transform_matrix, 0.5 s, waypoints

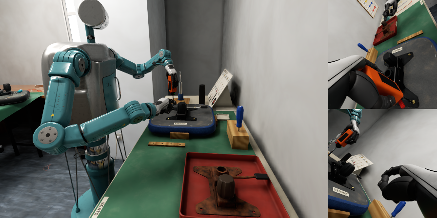R 457 -174 187, 45 49 -74, 50 55 67, 0, tips 33 78 94, 29 110 121, 5 40 64. L 463 254 236, 3 1 -100, -48 88 -1, 36, tips 16 -22 124, 21 -73 126, 5 -73 124. Base. Camera 478 -994 492, -6 95 -32, 100 5 -5
right matrix: -0.737 0.502 0.453 0.457 0.676 0.548 0.493 -0.174 -0.001 0.669 -0.743 0.187; gripper: 0.000; thumb: 0.033 0.078 0.094; index: 0.029 0.110 0.121; middle: 0.005 0.040 0.064
left matrix: -0.878 -0.478 0.034 0.463 -0.478 0.878 0.013 0.254 -0.036 -0.005 -0.999 0.236; gripper: 0.036; thumb: 0.016 -0.022 0.124; index: 0.021 -0.073 0.126; middle: 0.005 -0.073 0.124
base: 0.000 0.000 0.000

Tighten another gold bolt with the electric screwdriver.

right matrix: -0.743 0.497 0.448 0.457 0.669 0.551 0.499 -0.174 0.002 0.670 -0.742 0.187
left matrix: -0.870 -0.491 0.034 0.463 -0.491 0.871 0.014 0.254 -0.037 -0.005 -0.999 0.239; gripper: 0.021; thumb: 0.019 -0.052 0.114; index: 0.021 -0.050 0.120; middle: 0.005 -0.067 0.123
